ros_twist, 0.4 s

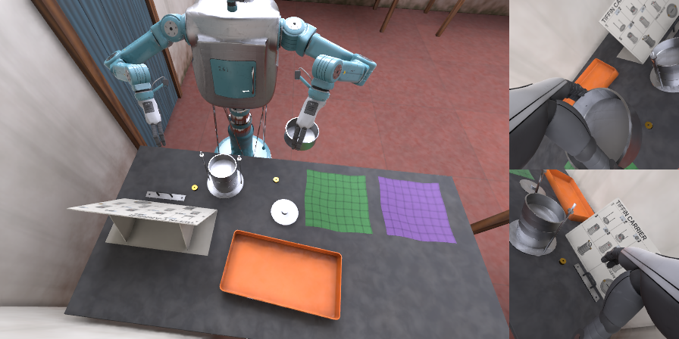R 421 -269 220, 0 -1 -100, 94 35 0, 96, tips 15 -33 110, 21 125 110, 4 127 111. L 477 281 331, -11 3 -99, -94 31 11, 96, tips 16 20 119, 21 -112 121, 4 -108 125. Base. Camera 1022 147 965, -51 -2 -86, -7 100 2

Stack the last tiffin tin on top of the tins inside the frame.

right_twist: {linear: {x: 0.000, y: 0.000, z: 0.000}, angular: {x: 0.00, y: 0.00, z: 0.00}}
right_gripper: {position: 0.096}
right_thumb: {thumb_x: 0.000, thumb_y: 0.030, thumb_z: 0.020}
right_index: {index_x: 0.000, index_y: -0.034, index_z: 0.025}
right_middle: {middle_x: 0.000, middle_y: -0.034, middle_z: 0.025}
left_twist: {linear: {x: -0.046, y: -0.140, z: -0.063}, angular: {x: 0.00, y: 0.00, z: -0.02}}
left_gripper: {position: 0.096}
left_thumb: {thumb_x: 0.000, thumb_y: 0.000, thumb_z: 0.000}
left_index: {index_x: 0.000, index_y: 0.000, index_z: 0.000}
left_middle: {middle_x: 0.000, middle_y: 0.000, middle_z: 0.000}
cmd_vel: {linear: {x: 0.000, y: 0.000}, angular: {z: 0.000}}
